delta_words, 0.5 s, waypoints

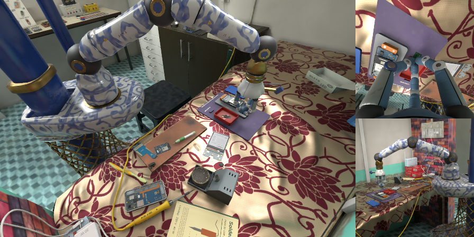R 247 465 491, 1 100 0, -75 1 -66, 3, tips 0 -8 147, 9 5 147, -9 5 147. Base. Camera 541, -5 71 70, 100 6 0

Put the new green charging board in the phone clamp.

R left 14 up 1 away 56 tipnear 1 ccw 33 close 3t500510495i486492491m514492491 B500500500
